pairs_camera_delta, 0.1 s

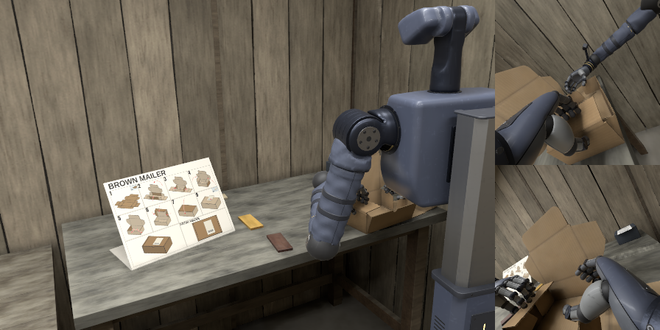R 578 107 1693, -91 36 -20, -37 -50 78, 61, tips 17 9 124, 21 85 125, 4 85 125, -11 85 121, -28 87 109. L 414 153 1584, 37 79 49, -72 58 -38, 46, tips 15 -16 125, 21 -77 126, 4 -77 125, -13 -78 122, -28 -79 110. Base. Camera 1522, -4 -95 -30

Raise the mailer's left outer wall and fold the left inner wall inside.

R: position x=-1 y=+5 z=+1 rotation rx=+0.1 ry=-0.1 rz=+0.4 grip=-2 thumb thumb_x=-1 thumb_y=+3 thumb_z=+0 index index_x=+0 index_y=-2 index_z=+0 middle middle_x=+0 middle_y=+1 middle_z=+0 ring ring_x=-1 ring_y=-2 ring_z=+0 little little_x=+0 little_y=-2 little_z=+0 | L: position x=+0 y=+1 z=+1 rotation rx=-0.1 ry=+0.0 rz=+0.0 thumb thumb_x=+0 thumb_y=+0 thumb_z=+0 index index_x=+0 index_y=+0 index_z=+0 middle middle_x=+0 middle_y=+1 middle_z=+1 ring ring_x=+0 ring_y=+0 ring_z=+0 little little_x=+0 little_y=+0 little_z=+0 | base forward=+0 left=+0 turn_left=+0.0
